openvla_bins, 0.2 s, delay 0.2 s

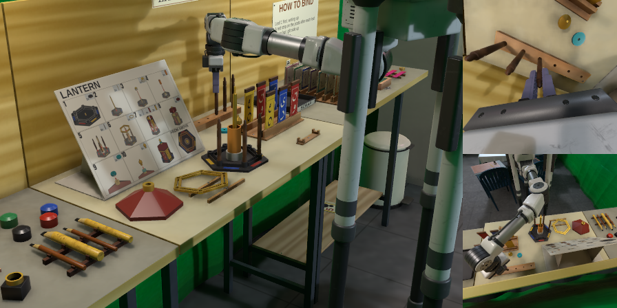R -53 -226 2028, 0 93 38, 4 38 -92, 11. Base. Camera 677, 0 -93 -38

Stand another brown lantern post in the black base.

127 129 102 128 136 132 0 128 128 128
